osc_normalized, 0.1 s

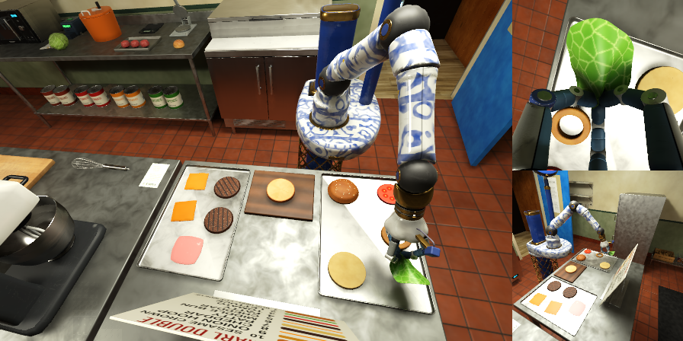R 609 188 83, 32 12 -94, -17 -97 -18, 3, tips 0 -9 131, 9 5 131, -8 5 131. Base. Camera 912 -71 755, -62 -20 -75, -19 98 -10

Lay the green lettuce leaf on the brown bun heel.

[-0.001, 0.004, 0.003, 0.013, -0.002, 0.001, 1.00, 0.000, 0.000, 0.000, 0.000, 0.000, 0.000, 0.000, 0.000, 0.000, 0.000, 0.000, 0.000]
